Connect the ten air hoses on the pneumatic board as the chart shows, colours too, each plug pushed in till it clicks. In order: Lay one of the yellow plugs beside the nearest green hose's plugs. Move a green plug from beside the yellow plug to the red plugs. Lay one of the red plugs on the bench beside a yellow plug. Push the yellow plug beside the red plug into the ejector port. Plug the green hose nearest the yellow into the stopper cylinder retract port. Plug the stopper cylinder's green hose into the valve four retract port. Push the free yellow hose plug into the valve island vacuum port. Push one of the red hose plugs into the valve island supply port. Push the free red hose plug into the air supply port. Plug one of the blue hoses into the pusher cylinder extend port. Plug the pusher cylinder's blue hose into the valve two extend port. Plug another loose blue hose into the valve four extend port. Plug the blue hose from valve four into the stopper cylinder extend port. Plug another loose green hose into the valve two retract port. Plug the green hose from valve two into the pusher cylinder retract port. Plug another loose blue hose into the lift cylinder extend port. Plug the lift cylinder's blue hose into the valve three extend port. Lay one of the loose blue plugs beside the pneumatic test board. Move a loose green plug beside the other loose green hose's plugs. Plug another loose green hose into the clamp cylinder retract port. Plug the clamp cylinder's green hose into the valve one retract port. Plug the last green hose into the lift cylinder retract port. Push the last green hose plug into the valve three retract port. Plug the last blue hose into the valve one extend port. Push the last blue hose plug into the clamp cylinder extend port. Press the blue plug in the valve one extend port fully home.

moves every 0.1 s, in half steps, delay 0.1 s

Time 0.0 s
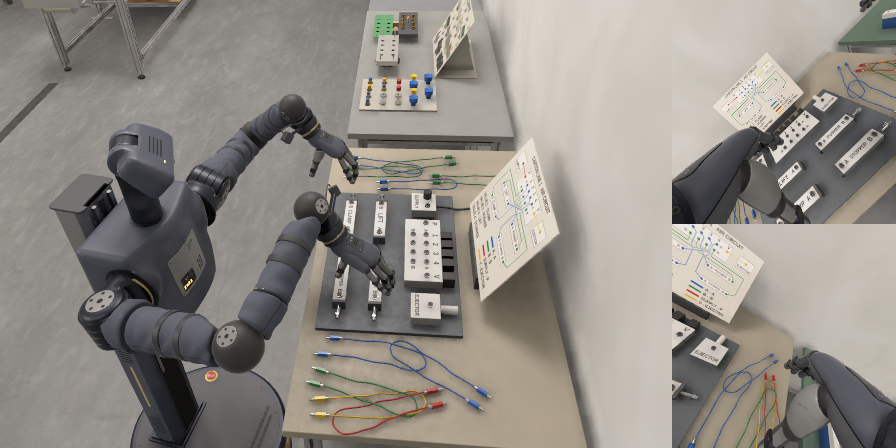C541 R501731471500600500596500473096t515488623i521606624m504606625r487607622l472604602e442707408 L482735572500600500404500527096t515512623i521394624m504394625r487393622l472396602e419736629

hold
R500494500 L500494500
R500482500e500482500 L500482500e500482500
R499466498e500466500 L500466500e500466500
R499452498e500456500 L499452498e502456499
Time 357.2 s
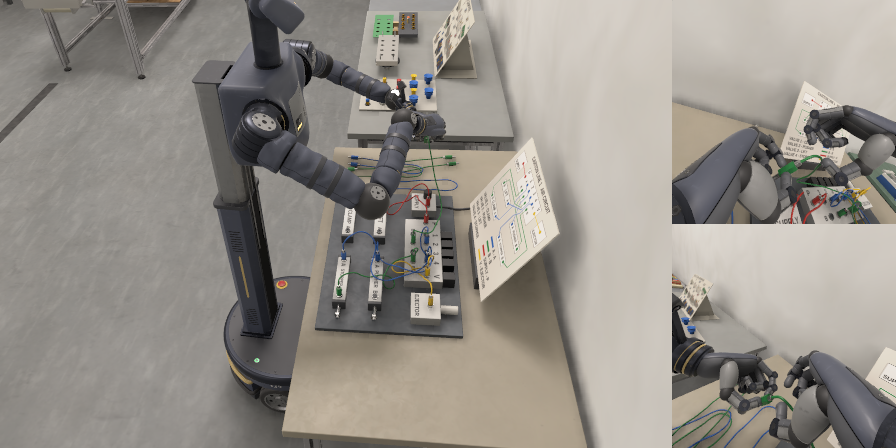C541 R558748641505588547590476536011t517527606i518564607m506543574r490540566l479539560e507728534 L557759647492534406400499508002t519466607i519443608m506455563r490457556l478458551e470730736

Rr499500500
Rr500500501
Rl501500500
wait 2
R499506506498500501500r500500499e504494505
R500514513496498501500
R499522518496498501500
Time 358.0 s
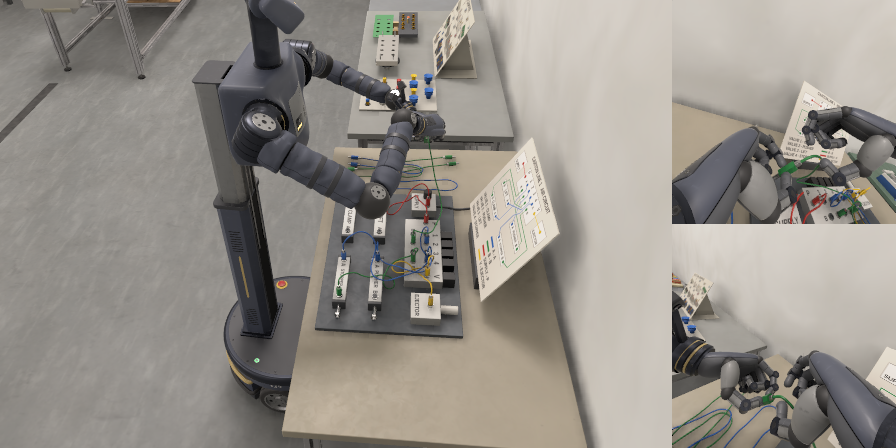C541 R557749642504589546590476537010t517529606i518565607m506543574r490540566l479539559e508727535 L557759647492534406400499508002t519466607i519443608m506455563r490457556l478458551e470730736

R500524520496500501500t500504500i500497500
R501522514t500502500i500499500
R500516507498500501500t500503500i500498500
R500508503t500500499
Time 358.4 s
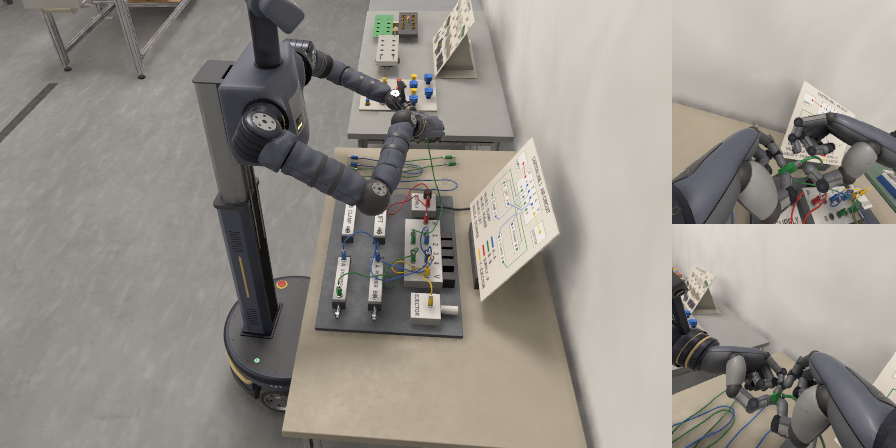C541 R558754646503590544590478538007t517531606i518564607m506543574r490540566l479539559e508728539 L557759647492534406400499508002t519466607i519443608m506455563r490457556l478458551e470730736

R498502501t501503499i501496499m500500498r500500498l500500498
Rt500499500i500499500m500501500r499500500l500499500
Rt500502499i500497499m500500499r500500499l500500499
Rt500501501i500501501m500500501r500500501l500500501
Rt500501500i500498500
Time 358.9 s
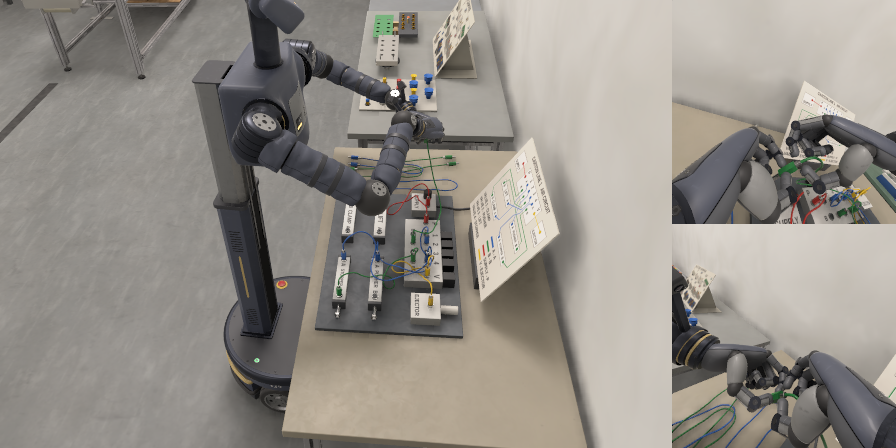C541 R557755646503590544590479538004t517533605i518561607m506543573r490540565l479539558e508729539 L557759647492534406400499508002t519466607i519443608m506455563r490457556l478458551e470730736

Rt500502501i500498501
Rt500501500i500498500
Rt501504498i501496498m500500498r500501498l500500498
Rt500500499i500499500m500500501r500501500l500500501
R501504502t500502499i500497499m500500499r500500499l500500499
R500506503t500503499i500497499m500500497r500500497l501500497
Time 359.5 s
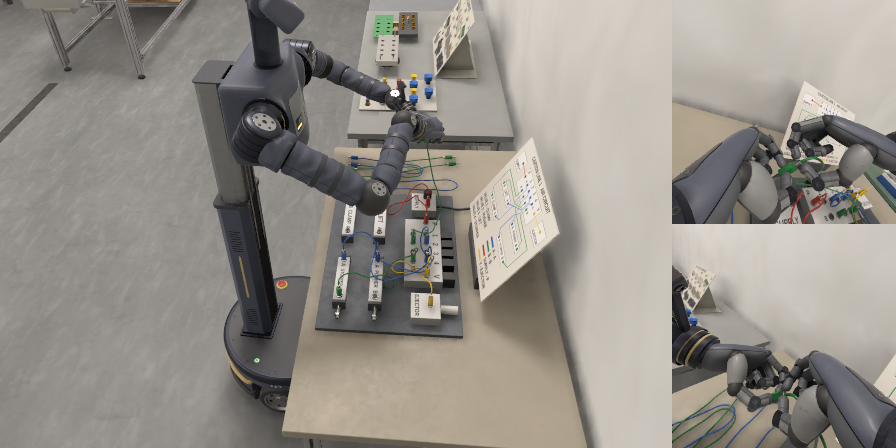C541 R557755646503590544590479538000t518535605i519558607m506543573r490541565l478539558e508729539 L557759647492534406400499508002t519466607i519443608m506455563r490457556l478458551e470730736

R500504503t500505498i501495498r500500497l501501497
Rt501506498i501495498m500500497r500500497l501501497
Rm500500497r500500497l500500498
Rm500500497l500500498
